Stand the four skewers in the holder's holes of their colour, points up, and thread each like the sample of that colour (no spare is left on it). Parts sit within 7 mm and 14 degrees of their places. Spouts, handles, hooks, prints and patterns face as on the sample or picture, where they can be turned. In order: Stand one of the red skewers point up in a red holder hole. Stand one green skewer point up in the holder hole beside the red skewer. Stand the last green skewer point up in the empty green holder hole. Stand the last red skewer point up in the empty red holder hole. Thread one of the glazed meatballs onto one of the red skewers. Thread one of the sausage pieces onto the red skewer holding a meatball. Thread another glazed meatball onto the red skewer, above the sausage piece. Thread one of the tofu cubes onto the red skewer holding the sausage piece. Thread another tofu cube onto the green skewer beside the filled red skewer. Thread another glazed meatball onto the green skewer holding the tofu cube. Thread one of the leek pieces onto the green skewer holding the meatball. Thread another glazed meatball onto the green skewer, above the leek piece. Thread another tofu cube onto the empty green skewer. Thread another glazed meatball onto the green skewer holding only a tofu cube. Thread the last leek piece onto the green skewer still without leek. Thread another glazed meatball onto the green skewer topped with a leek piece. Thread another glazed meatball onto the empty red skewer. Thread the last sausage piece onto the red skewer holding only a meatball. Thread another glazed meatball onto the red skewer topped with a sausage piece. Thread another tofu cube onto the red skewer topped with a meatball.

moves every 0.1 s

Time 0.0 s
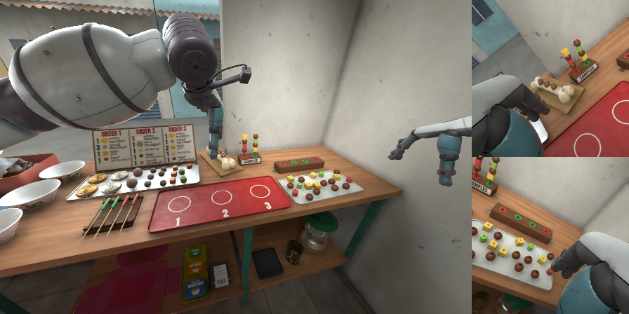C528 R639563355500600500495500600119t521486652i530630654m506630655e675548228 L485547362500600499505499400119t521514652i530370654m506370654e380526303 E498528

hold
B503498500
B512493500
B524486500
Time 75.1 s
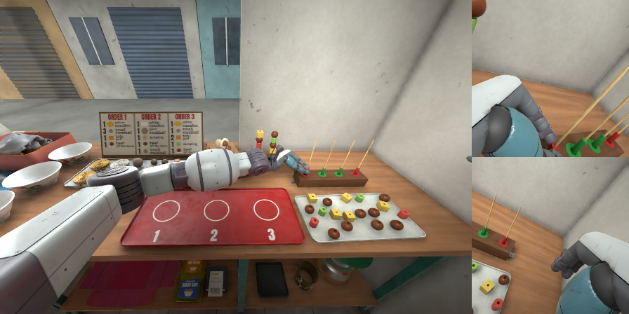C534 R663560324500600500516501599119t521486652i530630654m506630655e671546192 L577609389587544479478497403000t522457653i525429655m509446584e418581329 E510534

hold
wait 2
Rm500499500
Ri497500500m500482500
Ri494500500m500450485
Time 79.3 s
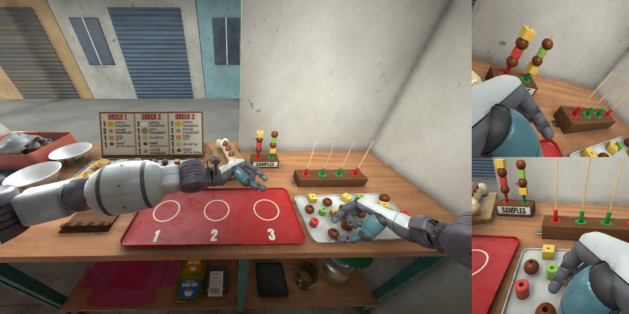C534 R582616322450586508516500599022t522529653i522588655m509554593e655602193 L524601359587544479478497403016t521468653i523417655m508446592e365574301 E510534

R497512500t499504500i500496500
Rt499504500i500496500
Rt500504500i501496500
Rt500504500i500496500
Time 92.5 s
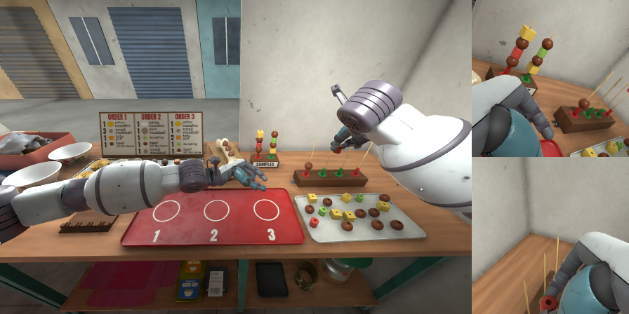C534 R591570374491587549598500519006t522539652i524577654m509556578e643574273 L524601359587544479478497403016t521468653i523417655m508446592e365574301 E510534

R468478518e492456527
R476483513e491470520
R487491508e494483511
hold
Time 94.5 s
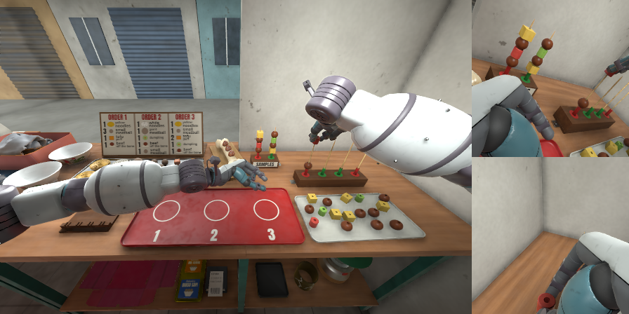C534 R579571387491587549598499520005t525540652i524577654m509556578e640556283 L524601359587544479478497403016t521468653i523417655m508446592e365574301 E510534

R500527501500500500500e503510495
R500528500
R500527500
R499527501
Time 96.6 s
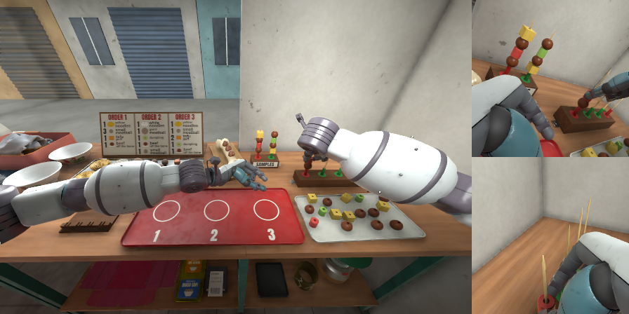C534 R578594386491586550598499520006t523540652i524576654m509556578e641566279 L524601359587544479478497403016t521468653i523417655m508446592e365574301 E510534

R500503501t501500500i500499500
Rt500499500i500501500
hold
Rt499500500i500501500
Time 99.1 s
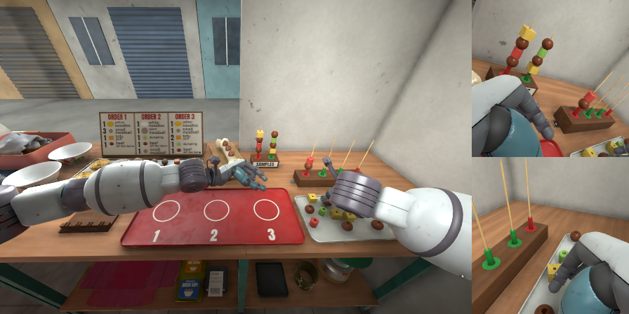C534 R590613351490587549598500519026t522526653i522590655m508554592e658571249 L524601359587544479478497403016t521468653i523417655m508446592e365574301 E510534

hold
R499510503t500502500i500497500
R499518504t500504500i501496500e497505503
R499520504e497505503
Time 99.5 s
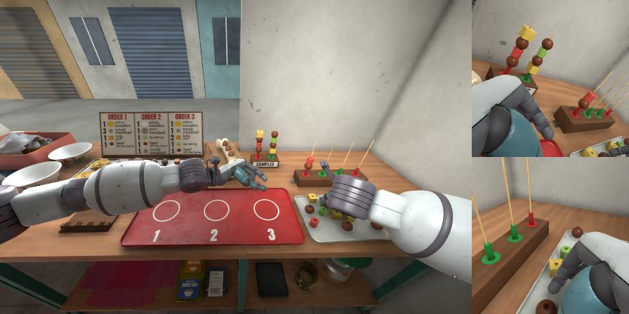C534 R590618352491587549598500519022t522528653i523588655m508554592e657572250 L524601359587544479478497403016t521468653i523417655m508446592e365574301 E510534

R500511503t499503500i500496500
R499505501500500500500t500503500i500496500
Ri500496500
Rt500503500i500496500
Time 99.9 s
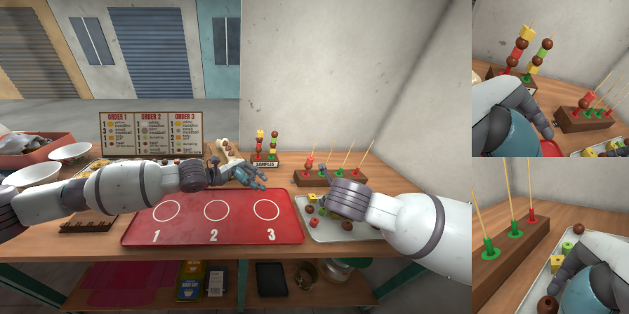C534 R590619353491587549598500519017t522531653i523583655m508555592e657573251 L524601359587544479478497403016t521468653i523417655m508446592e365574301 E510534

Ri500496500
Rt500503500i500496500
Rt500501500i500498500
Rt501505499i501495498m500500498
R500499500t500509498i501491497m500499496
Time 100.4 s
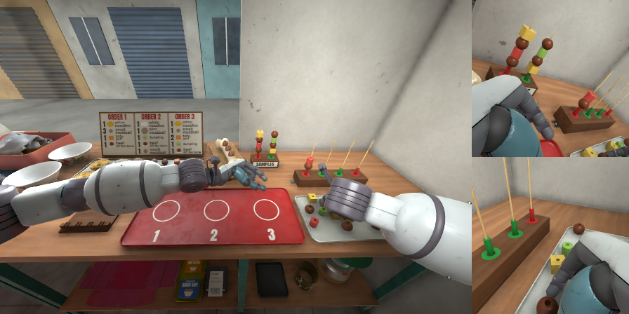C534 R590619353491587549598500519015t522532653i523582655m508555593e657573251 L524601359587544479478497403016t521468653i523417655m508446592e365574301 E510534

R500496500
R500489501t501510498i501492498m500500496
R499479503m500500496
R498469506m500500496
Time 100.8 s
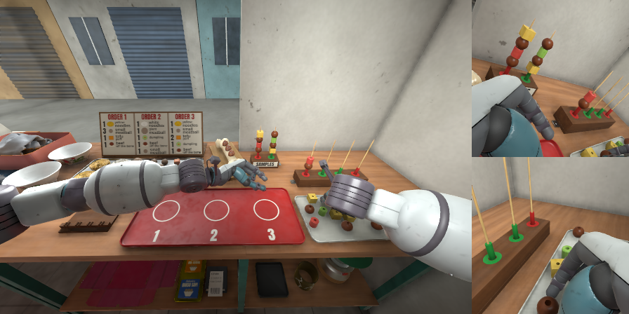C534 R590616353491587549598500519012t521534653i523579654m508554587e657572251 L524601359587544479478497403016t521468653i523417655m508446592e365574301 E510534

R495461512m500500496e497486515
R493457518e494485521
R492455523i501492498m500500496e491484526
R492455525e489485527
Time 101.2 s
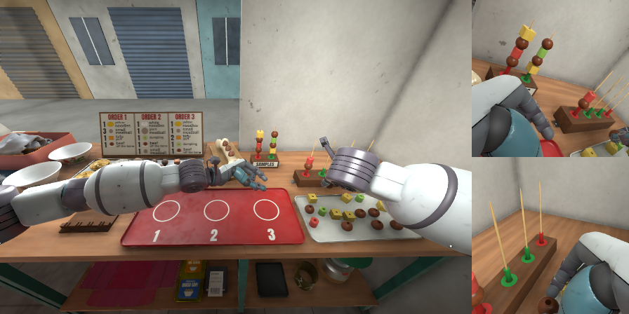C534 R587599360491587549598500519011t521535652i523579654m508554583e655567259 L524601359587544479478497403016t521468653i523417655m508446592e365574301 E510534

R491454526500499500500m500500497e487484528
R491453526m500501498e486483528
R491454525e485483528
R491454525e484480528
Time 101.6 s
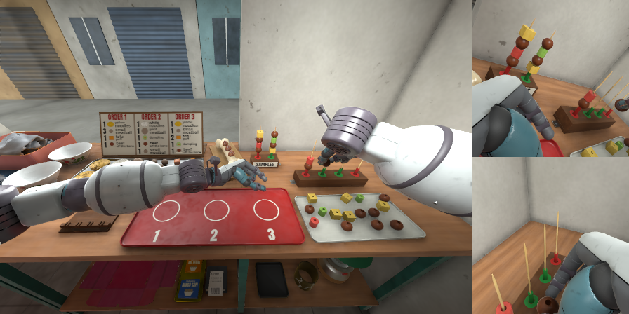C534 R584581370490587549598500520011t521535652i523578654m508555579e649560270 L524601359587544479478497403016t521468653i523417655m508446592e365574301 E510534

R491457524e486475525
R492461522e488468521
R495470517e492471514
R496480511e497476507
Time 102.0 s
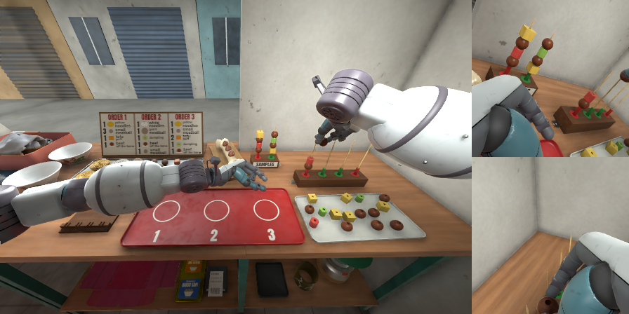C534 R580566379490587549598500520011t521535652i524578654m508555579e644549278 L524601359587544479478497403016t521468653i523417655m508446592e365574301 E510534

R499491505
hold
R500500500500499500500
hold
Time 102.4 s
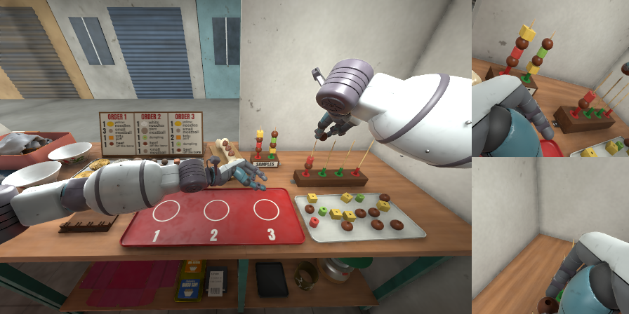C534 R580563380490587549598500520010t521535652i524578654m508555579e644545279 L524601359587544479478497403016t521468653i523417655m508446592e365574301 E510534

hold
R500501504t502508498i501493499m500501499
R499501509
R497502514
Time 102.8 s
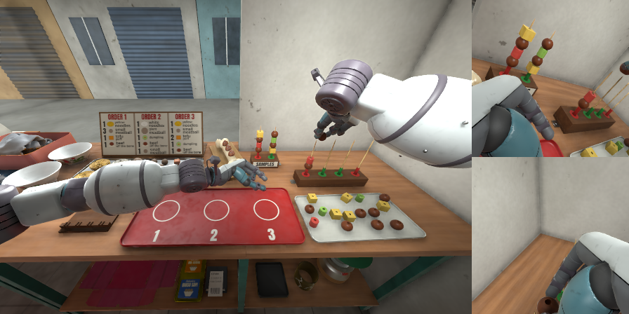C534 R580563382490587549598500520011t522536652i523578654m508556579e643546280 L524601359587544479478497403016t521468653i523417655m508446592e365574301 E510534

R496504516499500500500
R497507512t501509499i501491498
R499509506
R500511502e502502498
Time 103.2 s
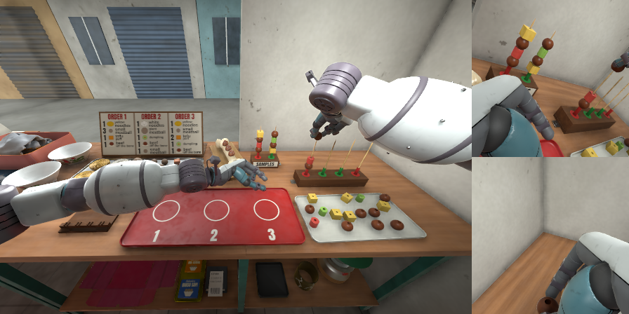C534 R579565386490587547598500520010t522536653i523578655m508556578e641547282 L524601359587544479478497403016t521468653i523417655m508446592e365574301 E510534

R500511500t501510498i501490498
R500513500
R500516500
R501519501
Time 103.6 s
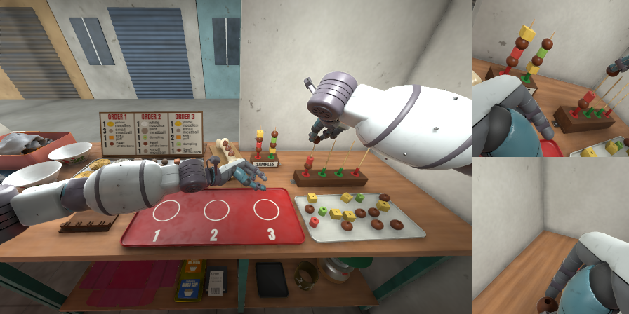C534 R578569386490587548598500520010t522536653i523578655m508556578e641548282 L524601359587544479478497403016t521468653i523417655m508446592e365574301 E510534

R501519501500500501500
R500520500
R500520500
R500520500e501505498
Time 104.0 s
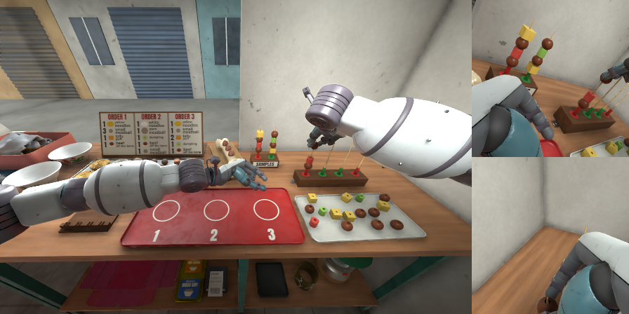C534 R578576386489587548598501520009t522537653i523578655m508556578e642552281 L524601359587544479478497403016t521468653i523417655m508446592e365574301 E510534

R500520500
R500519500
R501520500
R501517500
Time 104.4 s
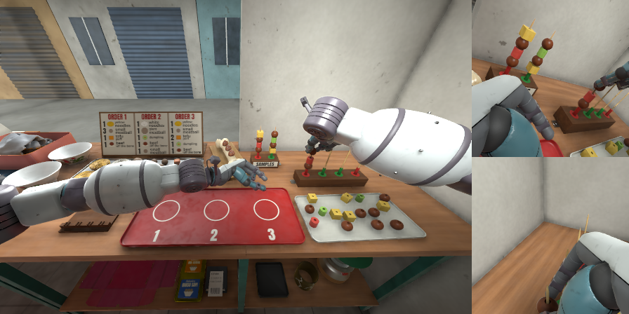C534 R579583386489587548598501520009t522537653i523578655m508556578e642554280 L524601359587544479478497403016t521468653i523417655m508446592e365574301 E510534

R500513500
R500508500
hold
hold
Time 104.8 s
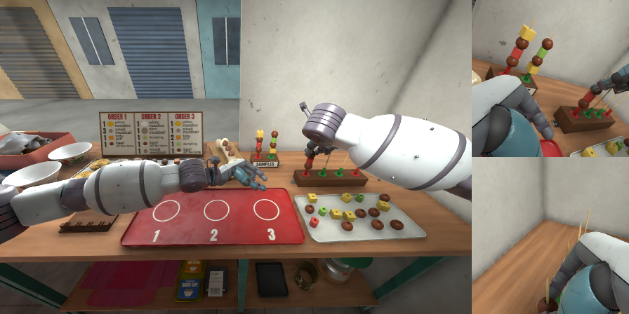C534 R579586386489587548598501520009t522537653i523578655m508556578e642556280 L524601359587544479478497403016t521468653i523417655m508446592e365574301 E510534

hold
R500501500t500505499i500495499
R500500500t500501500i500499500
Rt500499500i500501500
Rt500499500
Rt500499500i500501500
Rt500499500
Rt500495500i499505500m500500501
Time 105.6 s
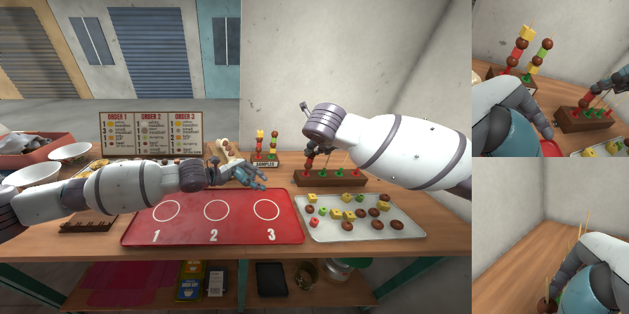C534 R579586386489587548598501520014t522534653i523580655m508556578e642556280 L524601359587544479478497403016t521468653i523417655m508446592e365574301 E510534

Rt500491500i499510499m500500502
R501500497i499509499m500498508
R501500492t499497500i499504500m500497510
R503500484500501500500m500498509
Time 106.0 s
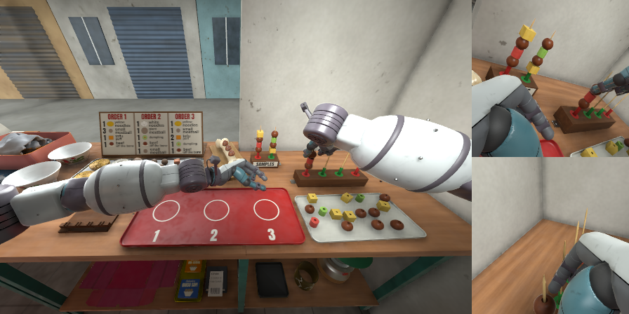C534 R579586384489587548598501520024t522526653i522589655m508553587e643556279 L524601359587544479478497403016t521468653i523417655m508446592e365574301 E510534

R503502477i500499500m500500507e509499488
R501509470500503500500t500501500m500500503e509502487
R499518467500505500500m500501502e508506488
R495528465499506499500m500501501
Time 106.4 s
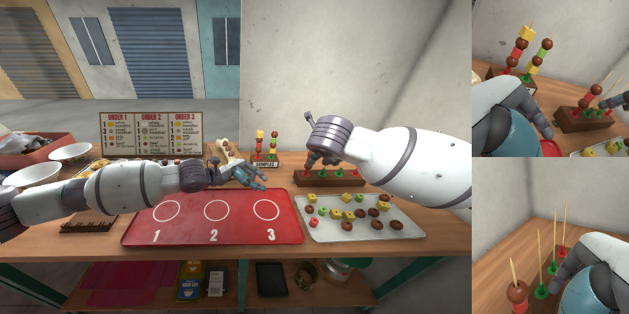C534 R579591372492587549599501515023t521527653i522589655m509554592e647558274 L524601359587544479478497403016t521468653i523417655m508446592e365574301 E510534

R494534464500508499500
R493536464500508500500
R493537466500508500500m500500501e497521496
R494534474499507500500e497517498
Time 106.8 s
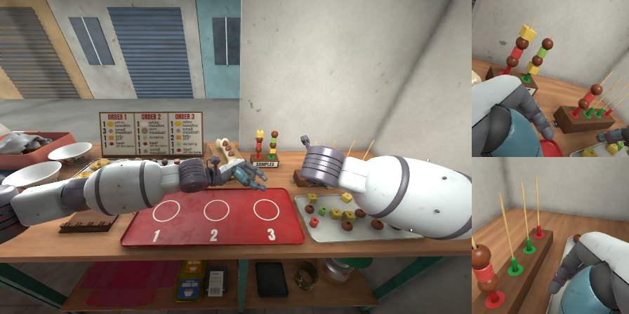C534 R577605358497586550600500505023t521527653i522589655m509554593e647566271 L524601359587544479478497403016t521468653i523417655m508446592e365574301 E510534

R495530483499505499500e496513501
R497522494499503500500e496509502
R499515500e497505502
R500506502
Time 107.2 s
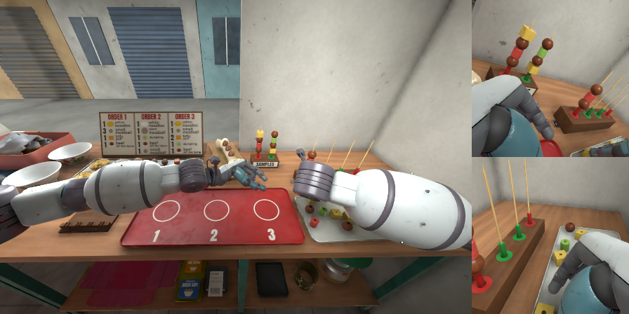C534 R576613356499587550600500501023t521527653i522589655m509554593e646569271 L524601359587544479478497403016t521468653i523417655m508446592e365574301 E510534

hold
hold
R500510502t500502500i500499500
R500519505t500505500i501495500
R500520505t500505500
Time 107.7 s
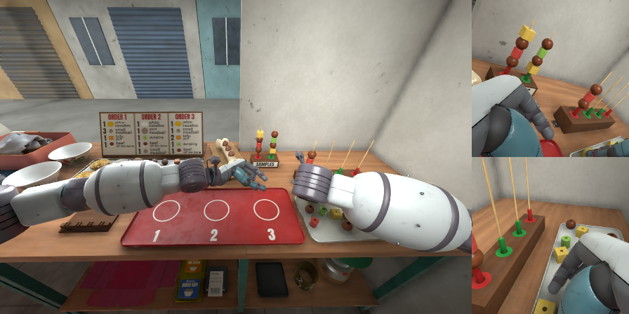C534 R576616357499587549600500501021t521529653i522587655m509554593e645571271 L524601359587544479478497403016t521468653i523417655m508446592e365574301 E510534

R500512504t500505500i501495500
Rt500504500i500496500
R500501500t500504500i500496500
Rt500504500i500496500
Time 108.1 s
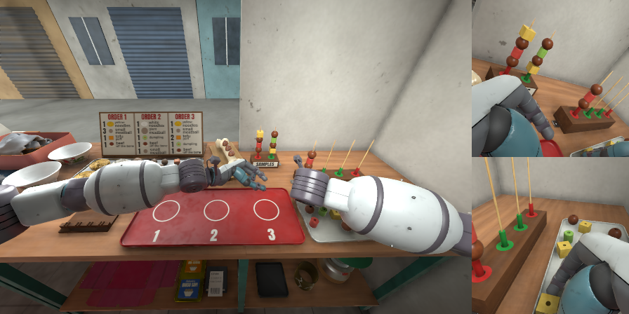C534 R576619358499587549600500501013t522534653i523582655m509554593e645573271 L524601359587544479478497403016t521468653i523417655m508446592e365574301 E510534

Rt500505500i501495500
Rt500502499i500497499m500500499
Rt500505498i500494498m500500497
Rt500507498i500493498m500499496
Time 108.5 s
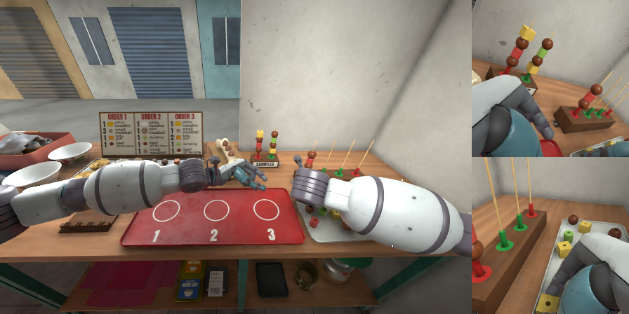C534 R576619358499587550600500501010t522536653i523580655m509554592e645573271 L524601359587544479478497403016t521468653i523417655m508446592e365574301 E510534

R500499500t501508498m500500496
R500494500i501494499m500500496
R500487500m500500496e500491503
R500475503m500500496e500486505
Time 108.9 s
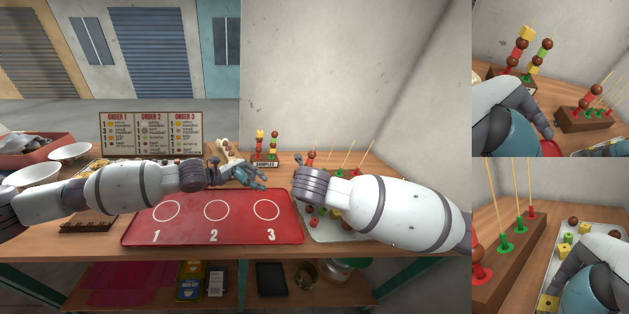C534 R576617358499587550600500501008t522538653i523579655m509554587e645572271 L524601359587544479478497403016t521468653i523417655m508446592e365574301 E510534

R501464507e500482507
R501454514500499500500i501494498m500500496e499479509
R502450519e499473511
R503446522500498500500m500500496e496468513
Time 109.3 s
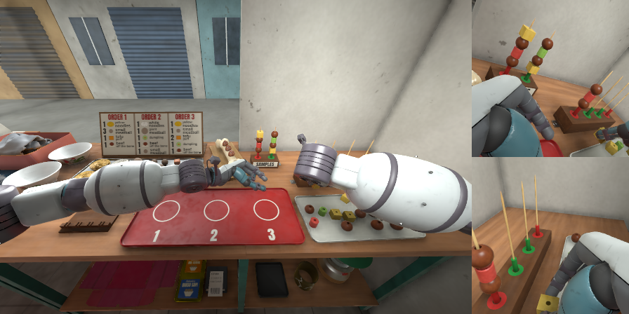C534 R577601363499587550600500502007t522538652i524578654m509554582e645564275 L524601359587544479478497403016t521468653i523417655m508446592e365574301 E510534

R503446523e497468512
R503446523500498500500e495469512
R503447523m500502498e494469512
R503449522501498500500e494463510
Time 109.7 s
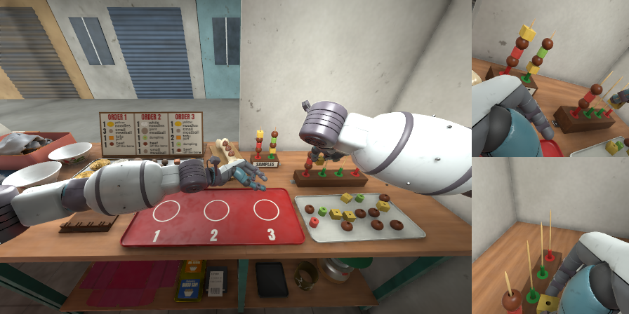C534 R578579372498587549600500504007t522538652i524578654m509555579e643551280 L524601359587544479478497403016t521468653i523417655m508446592e365574301 E510534

R502452521501498500500e495452507
R503462516e497455503
R502474510e498469501
R501489504
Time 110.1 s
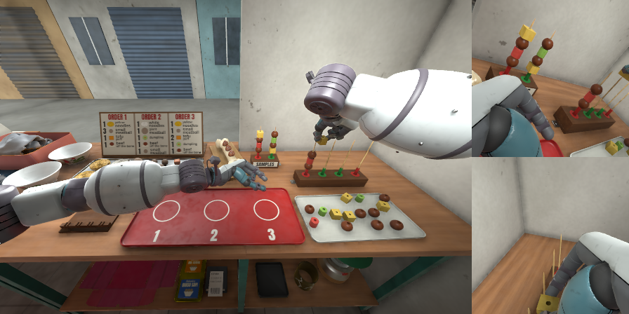C534 R579564378497587550600500506008t522538652i524578654m509556578e642535282 L524601359587544479478497403016t521468653i523417655m508446592e365574301 E510534

hold
hold
hold
R500500500
R500500502
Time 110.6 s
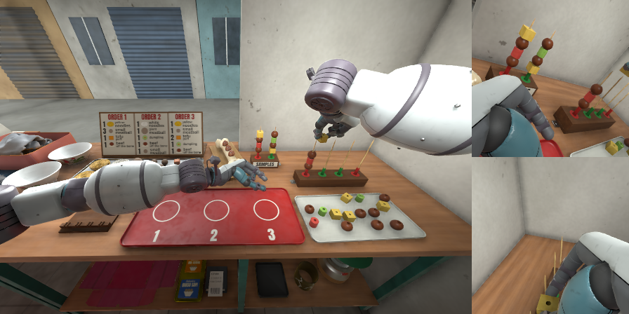C534 R579563379497587550600500506008t522538652i524578654m509556578e641534282 L524601359587544479478497403016t521468653i523417655m508446592e365574301 E510534

R500501507
R500502512
R499503518500501500500
R499504517
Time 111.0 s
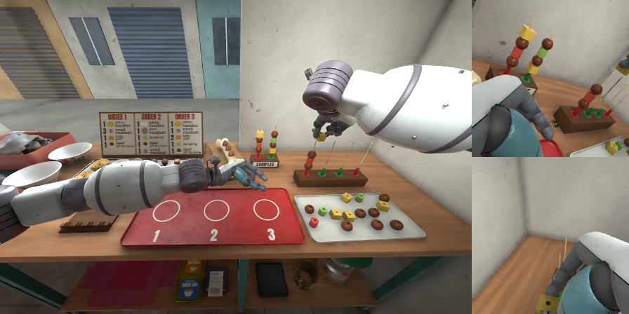C534 R579563383497587550600500506008t522538652i524578654m509556578e639535284 L524601359587544479478497403016t521468653i523417655m508446592e365574301 E510534

R499506512500501500500
R500508505500501500500
R500509502
R500510500e500502500
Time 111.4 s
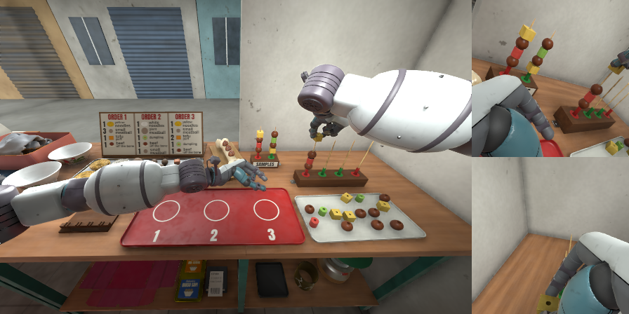C534 R578566386498587550600500504008t522538652i524578654m509556578e638536286 L524601359587544479478497403016t521468653i523417655m508446592e365574301 E510534

R500511500e501502499
R500511500e501502499
R500514500
R500514500
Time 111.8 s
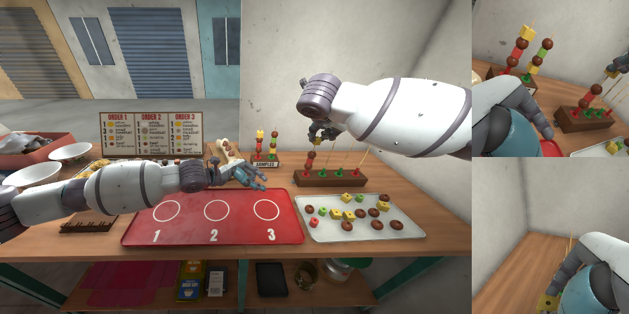C534 R578570386498587550600500504008t522538652i524577654m509556578e638537285 L524601359587544479478497403016t521468653i523417655m508446592e365574301 E510534

R501515500
R501515500
R500516500
R500515500
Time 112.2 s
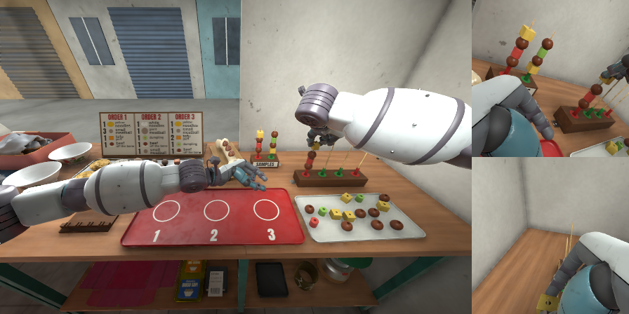C534 R578576386498587550600500504008t522538652i524577654m509556578e638540285 L524601359587544479478497403016t521468653i523417655m508446592e365574301 E510534

R500512501
R500508501
hold
hold
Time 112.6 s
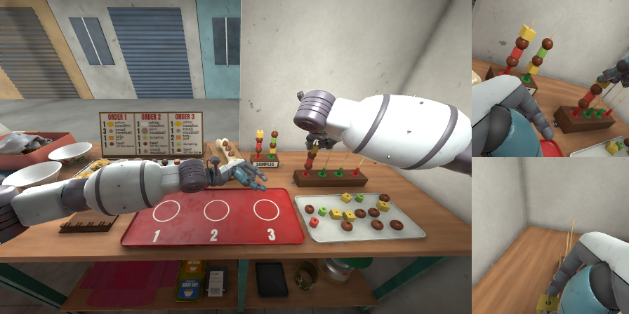C534 R578579386498587550600500504008t522538652i524577654m509556578e638542285 L524601359587544479478497403016t521468653i523417655m508446592e365574301 E510534

hold
Rt500503500i500498500
R501500500t501500500i500499500
Rt500499500i500501500
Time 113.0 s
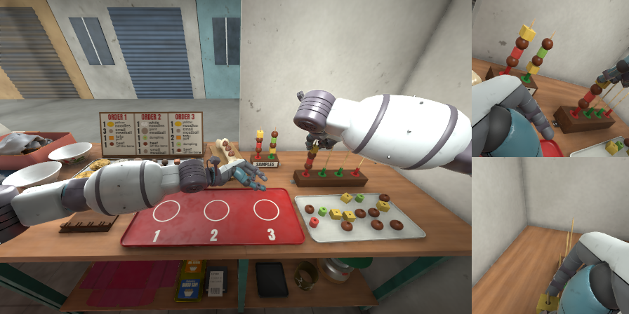C534 R578579386498587550600500504008t522538653i524578654m509556578e639542285 L524601359587544479478497403016t521468653i523417655m508446592e365574301 E510534

hold
Rt500499500i500501500
Rt500499500i500501500
Rt500495500i499505500m500500501
Rt500491500i499509500m500499506
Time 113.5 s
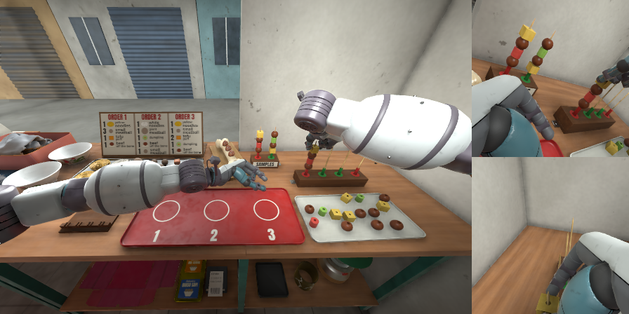C534 R579579386498587550600500504015t522534653i523582654m509556579e639542285 L524601359587544479478497403016t521468653i523417655m508446592e365574301 E510534

R500500496t499492500m500500507
R500500490t499496500i499504500m500500507e506497494
R503501482500499500500m500500507
R508502476500497500500m500499506
